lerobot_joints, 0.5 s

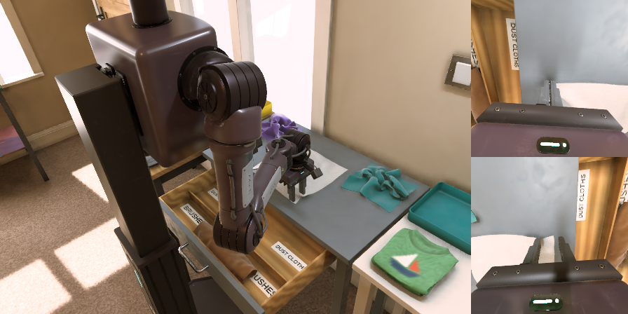R joints -12 8 -27 107 21 -91 -83, 361 -112 841, 4 0 -100, -100 0 -4, 36. L joints -10 4 -7 101 -57 -87 -25, 362 135 822, 4 0 -100, 100 0 4, 2. Torso joints 848. Base. Camera -241 -682 1613, 45 67 -59, 79 -61 -10
{"right_j1.pos": -12.2, "right_j2.pos": 7.8, "right_j3.pos": -27.3, "right_j4.pos": 107.1, "right_j5.pos": 21.3, "right_j6.pos": -90.5, "right_j7.pos": -83.1, "right_grip.pos": 33, "left_j1.pos": -10.0, "left_j2.pos": 3.9, "left_j3.pos": -7.5, "left_j4.pos": 101.0, "left_j5.pos": -57.0, "left_j6.pos": -87.2, "left_j7.pos": -24.9, "left_grip.pos": 2, "t1.pos": 848.2, "forward.pos": 0.0, "left.pos": 0.0, "turn_left.pos": 0.0}

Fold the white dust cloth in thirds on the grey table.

{"right_j1.pos": -12.0, "right_j2.pos": 7.0, "right_j3.pos": -26.8, "right_j4.pos": 105.4, "right_j5.pos": 20.9, "right_j6.pos": -89.7, "right_j7.pos": -83.4, "right_grip.pos": 33, "left_j1.pos": -9.9, "left_j2.pos": 3.8, "left_j3.pos": -7.4, "left_j4.pos": 101.0, "left_j5.pos": -57.0, "left_j6.pos": -87.2, "left_j7.pos": -24.9, "left_grip.pos": 3, "t1.pos": 848.1, "forward.pos": 0.0, "left.pos": 0.0, "turn_left.pos": 0.0}
